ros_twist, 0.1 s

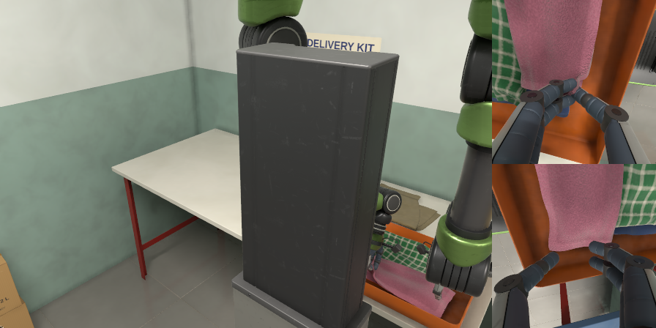R 399 -166 892, 18 0 -98, 98 -1 18, 40, tips 0 -29 145, 12 28 147, -12 28 147. L 386 42 873, 18 0 -98, -98 1 -18, 0, tips 0 4 146, 12 -5 147, -12 -5 147. Base. Camera -597 -294 1704, 68 60 -43, 65 -76 -2

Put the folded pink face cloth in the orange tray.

right_twist: {linear: {x: 0.001, y: -0.002, z: 0.004}, angular: {x: 0.00, y: 0.04, z: 0.00}}
right_gripper: {position: 0.040}
right_thumb: {thumb_x: 0.000, thumb_y: 0.000, thumb_z: 0.000}
right_index: {index_x: 0.000, index_y: 0.000, index_z: 0.000}
right_middle: {middle_x: 0.000, middle_y: 0.000, middle_z: 0.000}
left_twist: {linear: {x: 0.000, y: 0.000, z: 0.000}, angular: {x: 0.00, y: 0.00, z: 0.00}}
left_gripper: {position: 0.000}
left_thumb: {thumb_x: 0.000, thumb_y: 0.000, thumb_z: 0.000}
left_index: {index_x: 0.000, index_y: 0.000, index_z: 0.000}
left_middle: {middle_x: 0.000, middle_y: 0.000, middle_z: 0.000}
cmd_vel: {linear: {x: 0.000, y: 0.000}, angular: {z: 0.00}}
